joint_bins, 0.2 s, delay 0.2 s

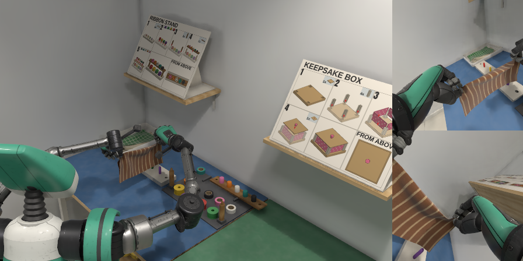R joints 96 57 -63 71 121 -32 -54, 770 -306 220, 63 26 -73, 54 52 66, 0, tips 15 44 123, 20 56 126, 3 54 124, -13 50 122, -28 52 109. L joints 127 -13 -89 60 56 -95 110, 633 -155 228, 33 -15 -93, -79 -59 -19, 0, tips 17 -43 122, 21 -57 125, 4 -54 124, -13 -51 122, -27 -53 109. Torso joints 113. Base. Camera -895 -489 1165, 88 1 -47, 2 -100 1

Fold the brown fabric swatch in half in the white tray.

128 127 128 127 128 128 128 0 128 128 128 128 128 128 128 128 128 128 128 128 128 128 128 128 128 128 127 128 129 127 0 128 128 128 128 128 128 128 128 128 128 128 128 128 128 128 128 131 129 128
